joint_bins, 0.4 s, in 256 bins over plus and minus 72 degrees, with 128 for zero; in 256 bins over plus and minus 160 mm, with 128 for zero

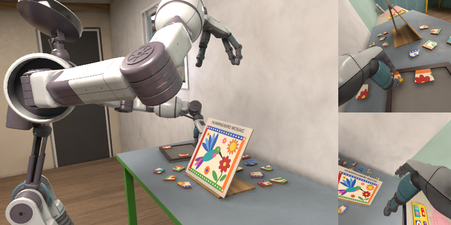R joints 107 54 -56 113 -107 101 -129, 648 -244 546, 0 0 -100, 100 0 0, 119, tips 21 -14 152, 30 130 154, 6 130 155. L joints 77 46 -68 68 108 -71 -58, 752 295 56, -18 -4 -98, -30 95 2, 14, tips 20 -33 154, 23 -80 155, 9 -55 79. Torso joints 531. Base. Camera 221 -1223 538, 23 96 -16, 97 -24 -6

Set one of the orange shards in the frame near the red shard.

128 128 128 128 128 128 128 255 128 128 128 128 128 128 128 128 128 127 128 128 127 128 128 127 0 128 128 128 128 128 128 128 128 128 128 128 128 128
